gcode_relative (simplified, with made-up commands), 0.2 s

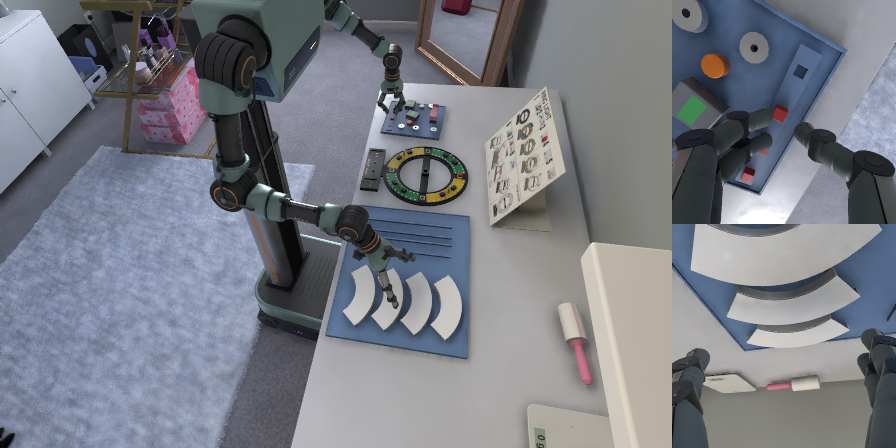R 470 -289 137, 55 0 -83, 0 100 0, 126, tips 0 -75 146, 12 74 147, -12 74 147. L 218 544 59, 0 -1 -100, -90 -44 0, 18, tips 0 17 144, 12 -18 146, -12 -18 146. Base. Camera 584 -891 1121, -28 58 -77, 94 34 -8

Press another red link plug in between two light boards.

T1 G91 G1 X0.1 Y-0.4 Z-0.2
T2 G91 G1 X0.5 Y-0.6 Z-16.0 A0.0 B0.0 C0.0 S14.0
T2 M100 (thumb) 0.0 0.6 0.9
